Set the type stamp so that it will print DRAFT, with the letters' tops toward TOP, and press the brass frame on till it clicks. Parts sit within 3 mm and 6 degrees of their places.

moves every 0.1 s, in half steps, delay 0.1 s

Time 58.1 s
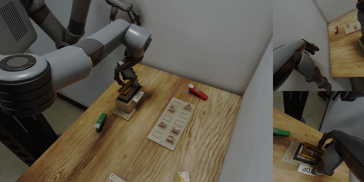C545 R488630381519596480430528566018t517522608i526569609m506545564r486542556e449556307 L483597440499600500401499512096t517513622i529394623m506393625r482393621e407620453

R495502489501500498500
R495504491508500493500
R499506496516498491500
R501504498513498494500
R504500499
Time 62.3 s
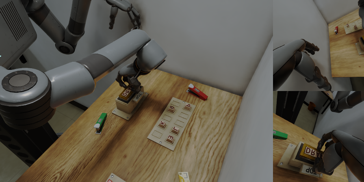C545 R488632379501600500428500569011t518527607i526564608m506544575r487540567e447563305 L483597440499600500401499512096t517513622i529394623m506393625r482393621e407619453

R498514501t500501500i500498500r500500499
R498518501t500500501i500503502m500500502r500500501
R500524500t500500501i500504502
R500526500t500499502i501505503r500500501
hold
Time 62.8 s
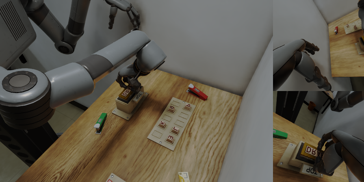C545 R488633379501600500428501569008t518529605i525563607m506544575r487540566e447564305 L482597440500600500401500512096t517513622i529394623m506393625r482393621e407619453

Ri500505504
Rt499498503
Rt499498504i500506505
R499528498t499497504
R499534498t499497504
R499540498t499496504i500507505
R498544499t499496505i501507506
R504502501t499495505i501508506
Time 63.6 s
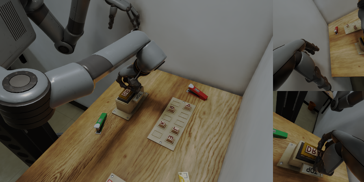C545 R488633379501600500428501569008t518529606i525563607m506544575r487540567e447565306 L482597440500600500401500512096t517513622i529394623m506393625r482393621e407619453

Rt499495506i501509507
Rt499495504
Rt499496502
R500512500i501505502
R500512500t499494501i501506501
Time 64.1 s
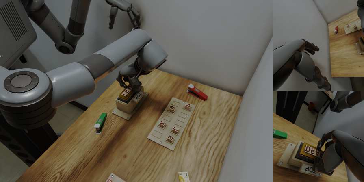C545 R489632379501600500428500569011t517527610i526567611m506544575r487540567e448564306 L482597440500600500401500512096t517513622i529394623m506393625r482393621e407620453

R498504501t499488501i501513500
R496498499t499481501i502519499
R496496499i502517499
Rt500497498i500502499
Rt501504498i500494499
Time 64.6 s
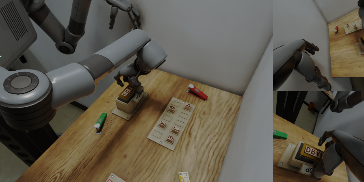C545 R488632379500600500428500569037t516511610i527584610m506544575r487540567e447564305 L483597440499600500401499512096t517513622i529394623m506393625r482393621e407620453

R500500500t501505498
R502502499i500496499
R500506500
R498510501500498500500
R498512499
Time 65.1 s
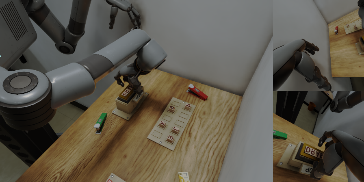C545 R488632379501600500428500569029t517515608i527578609m506544575r487540567e447564305 L483597440499600500401499512096t517513622i529394623m506393625r482393621e407619453

R499512498500498500500
R502512499t500503500i500497500
R500510500t500505500i500495500
R500506500
Rt500504500i500495500
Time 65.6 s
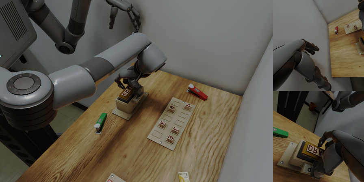C545 R488635379500600500427500568026t517517608i527575609m506544575r487540567e447566306 L483597440499600500401499512096t517513622i529394623m506393625r482393621e407619453

Rt500503500i500495500
Ri500495500
Rt500499500i500499500
Rt500501499i500498499m500500499r500500499
Rt501504498i500495498m500500497r500500497
Rt501507498i500493497
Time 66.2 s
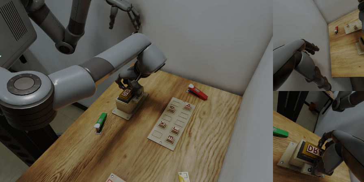C545 R488636379501600500427500568021t517520608i526570609m506544575r487540566e447566306 L483597440499600500401499512096t517513622i529394623m506393625r482393621e407619453

R500496500m500500497r500500497
R500494500t500508499i499492498m500500497r500500497
R500494500m500500497r500500497
Rm500500497r500500497
Rt501508498i499492497m500500497r500500497
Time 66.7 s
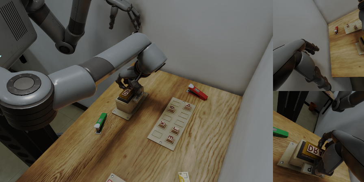C545 R488635379500600500427500568018t517522608i526569609m506544570r487540562e447566306 L483597440499600500401499512096t517513622i529394623m506393625r482393621e407619453

hold
Rm500500497r500501498
R500500500
R500502500t501505498i500494497
R499504498t500502499i500498499m500500501
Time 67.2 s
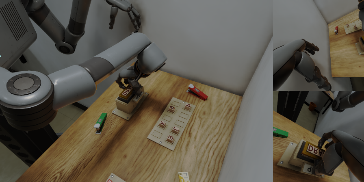C545 R488635379501600500427500568018t517522608i526569609m506544566r487541558e447566306 L483597440499600500401499512096t517513622i529394623m506393625r482393621e407619453

R500504500t500499500i500501500r500499501
R498504501t500498500i500501500
R498502501t500497500i500501500m500500501
R500498500t500497500i500502500
R500494500t500497500i500503500
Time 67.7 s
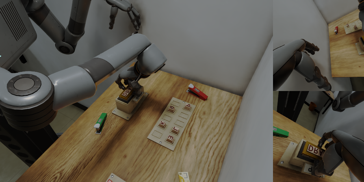C545 R488636379500600500427500568022t517519608i526572609m506544567r487540559e447566306 L483597440499600500401499512096t517513622i529394623m506393625r482393621e407619453

R500492500t500493503i501508502m500500503r500500503
R500490500t500488510i501513509m500500505r500500505
R500478500t500486514i501513515m500500506r500500506e503482495
R502462499t500491512
R511442501i500505506m500500503r500500503
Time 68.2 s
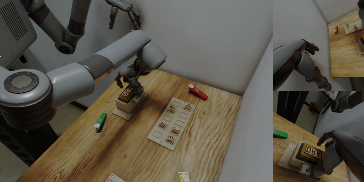C545 R488632379501600500427500568044t517505620i527587622m506544573r487540564e447564305 L483597440499600500401499512096t517513622i529394623m506393625r482393621e407620453

R520430505
R531422506t500499500
R538420508e514458525
R540426507
R533440507
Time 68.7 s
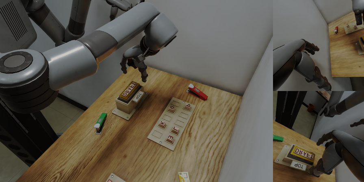C545 R496611380501600500427500568048t516503623i528590625m506544575r487540566e450556308 L483597440499600500401500512096t517513622i529394623m506393625r482393621e407620453

R524458505
R516474504
R506490500
hold
hold
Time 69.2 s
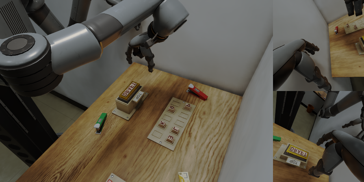C545 R500603381500600500427500568048t516502623i528590625m506544575r487540566e452551314 L483597440499600500401499512096t517513622i529394623m506393625r482393621e407619453

hold
R500500500
hold
hold
hold
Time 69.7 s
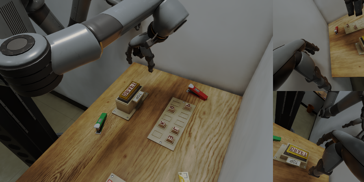C545 R500603381500600500427500568048t516502623i528590625m506544575r487540566e452551314 L483597440499600500401499512096t517513622i529394623m506393625r482393621e407619453

hold
hold
hold
hold
hold
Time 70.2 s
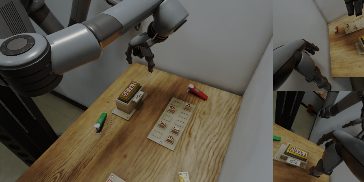C545 R500603381500600500427500568048t516502623i528590625m506544575r487540566e452551314 L483597440499600500401499512096t517513622i529394623m506393625r482393621e407619453

done
